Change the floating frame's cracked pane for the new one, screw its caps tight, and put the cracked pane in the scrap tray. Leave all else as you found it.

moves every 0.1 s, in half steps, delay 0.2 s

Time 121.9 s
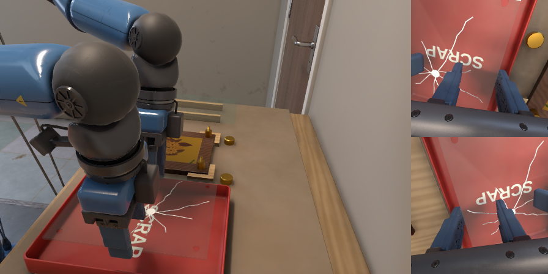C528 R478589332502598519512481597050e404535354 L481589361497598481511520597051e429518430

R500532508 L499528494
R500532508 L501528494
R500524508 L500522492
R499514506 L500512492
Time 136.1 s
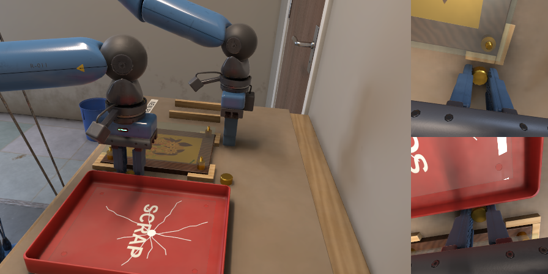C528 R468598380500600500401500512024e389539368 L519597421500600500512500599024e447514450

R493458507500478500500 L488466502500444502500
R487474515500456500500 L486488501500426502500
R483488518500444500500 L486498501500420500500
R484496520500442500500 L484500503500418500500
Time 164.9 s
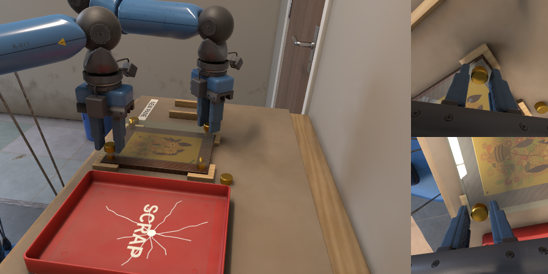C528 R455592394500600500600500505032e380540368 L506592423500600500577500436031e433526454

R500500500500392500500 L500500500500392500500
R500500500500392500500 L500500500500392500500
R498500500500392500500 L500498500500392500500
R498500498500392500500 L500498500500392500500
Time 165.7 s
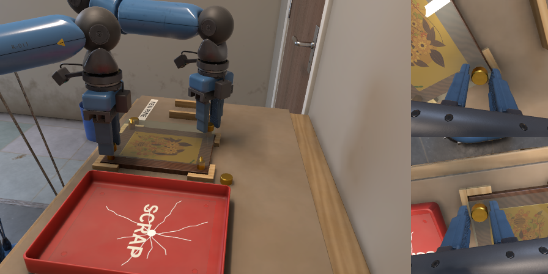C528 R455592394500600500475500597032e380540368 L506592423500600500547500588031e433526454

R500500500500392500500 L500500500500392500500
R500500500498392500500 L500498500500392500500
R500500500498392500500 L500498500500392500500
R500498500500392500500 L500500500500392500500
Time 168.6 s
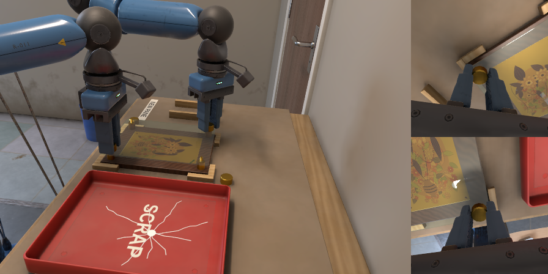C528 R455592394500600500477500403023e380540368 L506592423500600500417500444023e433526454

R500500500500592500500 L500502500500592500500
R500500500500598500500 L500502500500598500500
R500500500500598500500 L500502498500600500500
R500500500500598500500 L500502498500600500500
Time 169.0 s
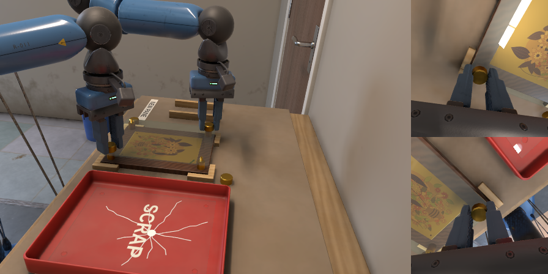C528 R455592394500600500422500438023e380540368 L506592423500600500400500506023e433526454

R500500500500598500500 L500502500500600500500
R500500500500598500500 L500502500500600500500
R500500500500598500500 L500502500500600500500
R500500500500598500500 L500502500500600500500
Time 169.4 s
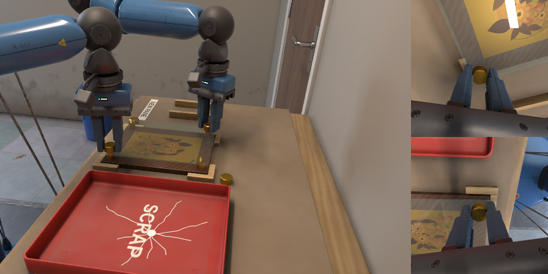C528 R455592394500600500400500509023e380540368 L506592423500600500432500573023e433526454

R500500500500598500500 L498502500500600500500
R500500500500598500500 L498502500500600500500
R500500500500598500500 L498502500500600500500
R500500500500600500500 L498502500500598500500
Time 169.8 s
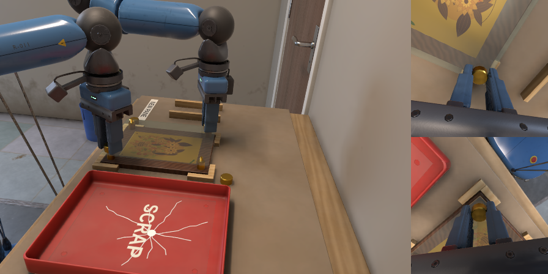C528 R455592394500600500434500575023e380540368 L506592423500600500502500600023e433526454

R500500500500598500500 L498502500500598500500
R500500500500598500500 L498502500500598500500
R500500500500598500500 L498502500500598500500
R500500500500598500500 L498502500500598500500
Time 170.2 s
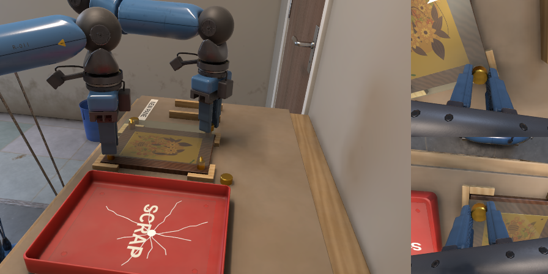C528 R455593394500600500504500600023e380540368 L506592423500600500570500571023e433526454

R500500500500598500500 L500502500500598500500
R500500500500596500500 L500502500500596500500
R500500500500590500500 L500502500500592500500
R500500500500580500500 L500502500500582500500
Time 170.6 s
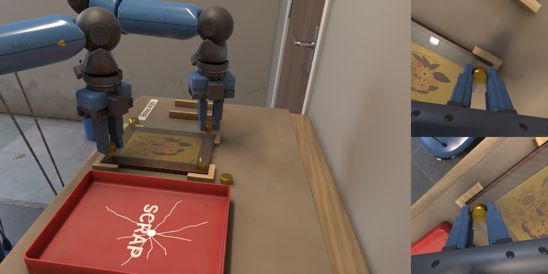C528 R455593394500600500571500571023e380540368 L506592423500600500600500504023e433526454

R500500500500572500500 L500502500500572500500
R500500500500568500500 L500502500500566500500
R500500500500566500500 L500502500500564500500
R500500500500562500500 L500502500500560500500
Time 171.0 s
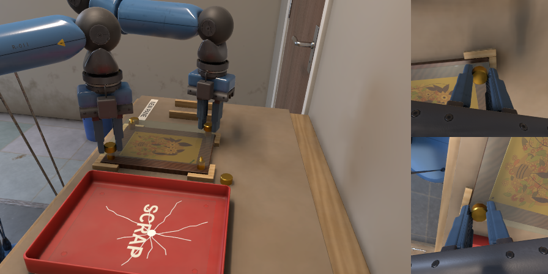C528 R455593394500600500598500522025e380540368 L506593423500600500586500450023e433526454

R500500500500558500500 L500502500500558500500
R500500500500552500500 L500500500500554500500
R500500500500546500500 L500500500500548500500
R500500500500540500500 L500500500500540500500
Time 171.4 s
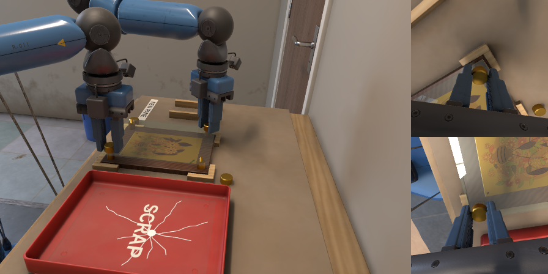C528 R455593394500600500598500479024e380540368 L506593423500600500557500418025e433526454

R500500500500534500500 L500500500500532500500
R500500500500520500500 L500500500500520500500
R500500500500508500500
hold
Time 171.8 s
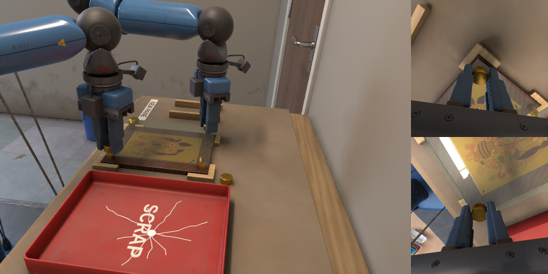C528 R455593394500600500590500457024e380540368 L506593423500600500537500407023e433526454

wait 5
R500502498500502500512 L500500500500500500512
hold
hold
R500500500
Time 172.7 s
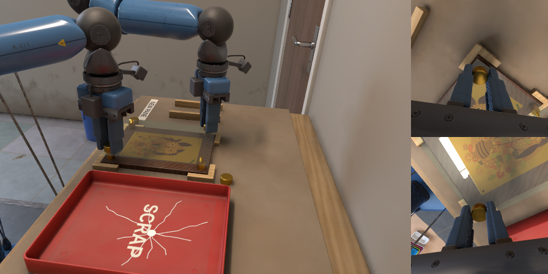C528 R455593394500600500590500456024e380540368 L506593423500600500536500407023e433526454

hold
hold
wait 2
R506478499500486500500 L496480503500490500500
R514460497500466500500 L491462504500476500500
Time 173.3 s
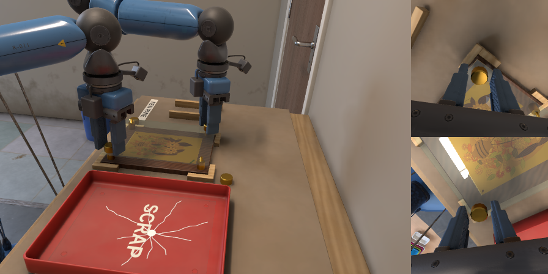C528 R455593394500600500590500456035e380540368 L506593423500600500536500407035e433526454

R527468494500436500500 L479470508500448500500
R539488492500408500500 L466488513500420500500
R545498491500396500500 L462496514500408500500
R545498491500394500500 L464498513500406500500
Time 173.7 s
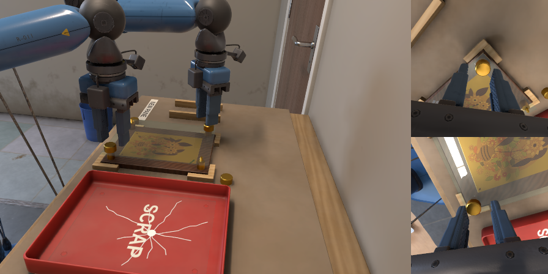C528 R460587393500600500600500491035e386539369 L503587424500600500562500422035e428529456

R545498491500394500500 L464500513500406502500
R545500491500396500500 L462500514500406502500
R543500491500396500500 L462500514500406500500
R543498491500394500500 L464500513500406500500
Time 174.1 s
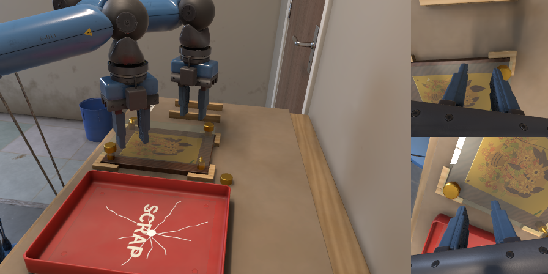C528 R470587391500600500575500566035e395538371 L494587427500600500599500483035e420533460

R545498491500394500500 L464500515500406500500
R545500491500394498500 L462500516500408500500
R545500491500394498500 L462502514500408502500
R543498491500396500500 L464500513500406502500
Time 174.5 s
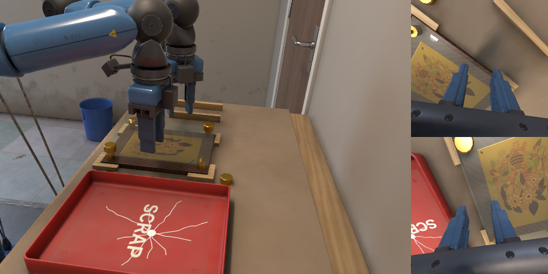C528 R480587389499600500503500600035e404535372 L486587431500600500585500553035e412536463

R543498491500396500500 L464500513500406500500
R545500491500394498500 L462500514500406500500
R545500489500394498500 L462500514500406500500
R543498489500394500500 L462500514500406500500
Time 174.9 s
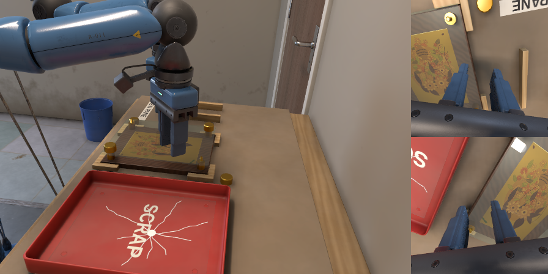C528 R490587387500600500430500571035e413532373 L478587434500600500529500596035e404538466

R543498491500394500500 L464500513500406500500
R545498491500396498500 L464500513500408500500
R545498491500396498500 L464500515498406500500
R545500491500394500500 L462500516498406500500
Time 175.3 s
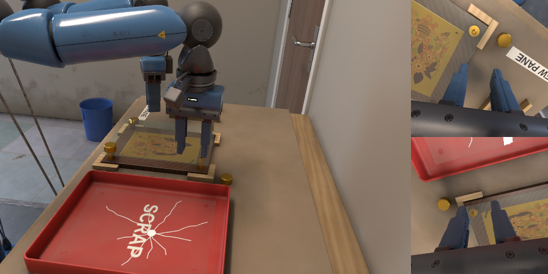C528 R500587385500600500400500498035e423527373 L470587437500600500458500591035e396539470

R545500491500394500500 L462500514500406500500
R543500491500400498500 L464502513500410502500
R533510493500420498500 L473512509500430502500
R524518495500444500500 L483520506500454500500
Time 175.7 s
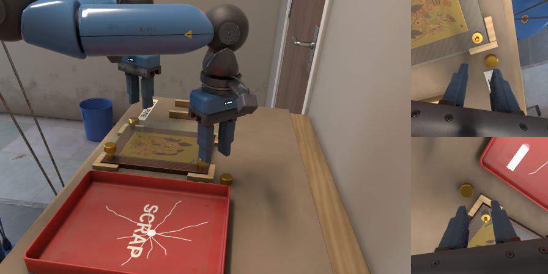C528 R510587382500600500433500426035e433520373 L461587440500600500409500540035e388540474

R512512498500470500500 L491514504500478500500
L496504503500494500500
hold
hold
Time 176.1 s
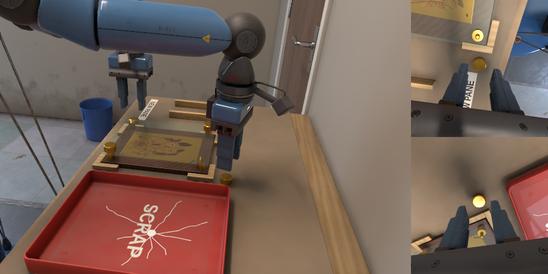C528 R515590382500600500463500407035e437517373 L458590442500600500401500512035e386540475

hold
R500524500 L500522500
R500546500 L500544500
R500548500 L500548500
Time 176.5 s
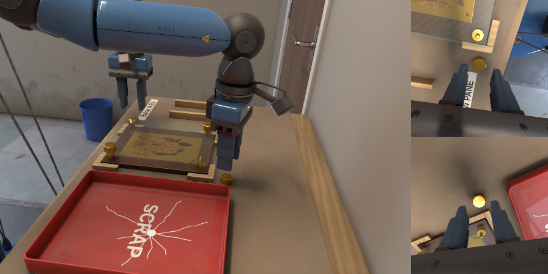C528 R515590382500600500463500407035e437516373 L458590442500600500401500512035e386540475

R500538502500500498480 L500540500500500500480
R500522502 L500522500
R500506500 L500506500
hold
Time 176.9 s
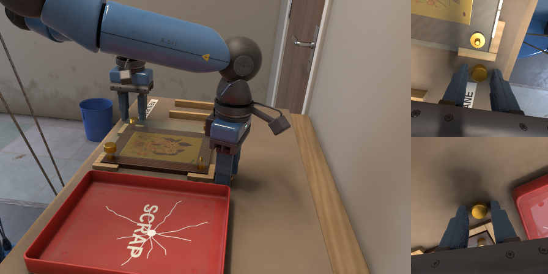C528 R515600382500600500463500407035e440513374 L458600442500600500401500512035e385540475

hold
R500500500 L500500500
hold
hold
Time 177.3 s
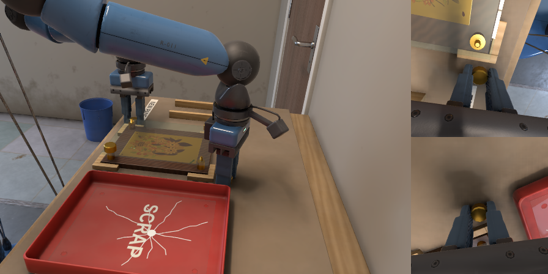C528 R515600382500600500463500407024e440514373 L458600442500600500401500512023e385540475

hold
R500478500 L500476500
R500454500 L500452498500498500500
R491442504500498500500 L500442490500486500500
R478442511500496502500 L500444478500470500500
R457464521500492502500 L502466461500446500500
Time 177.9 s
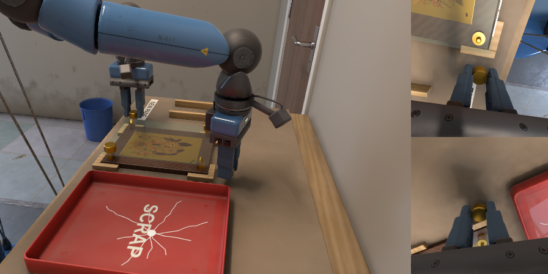C528 R514592382501600500463500407024e436518373 L458592441500600500400500507023e386540475

R445490530500490500500 L506490448500430500500
R450502526500492500500 L507498452500434500500
R467502517500494502500 L505500462500448500500
R484500509 L502500479498470500500
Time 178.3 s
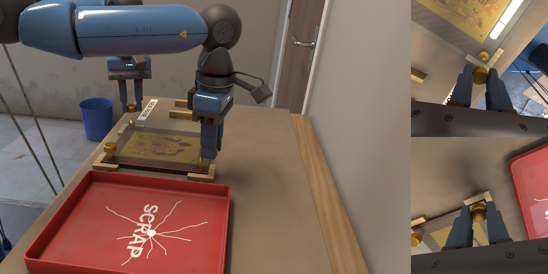C528 R504588387501600500469500405024e425525374 L459588431500600500407500462023e391540472

hold
hold
L500500500500500500500
hold
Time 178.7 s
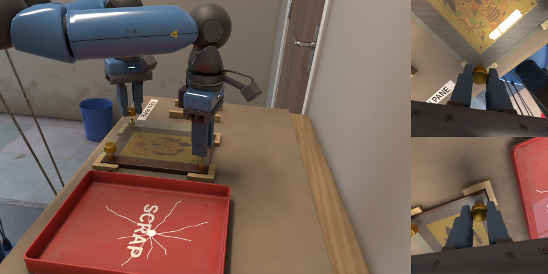C528 R502588388500600500470500405024e423526375 L460588428500600500413500450023e393540471

R498500500 L498500500
R498508500 L498508500
R498516502 L500516502
R500516502 L500514502
R500510500 L500510500
